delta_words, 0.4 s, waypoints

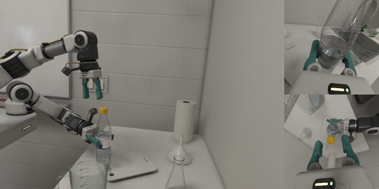R -170 163 713, 14 99 -1, -86 13 50, 50. L -129 343 732, 81 11 -58, -58 0 -81, 59. Camera 1402, 1 21 98, 100 -6 0

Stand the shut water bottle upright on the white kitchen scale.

R left 8 up 9 near 7 tipnear 2 ccw 15 tipright 8 L right 76 down 2 away 43 ccw 8 tipleft 1 close 4
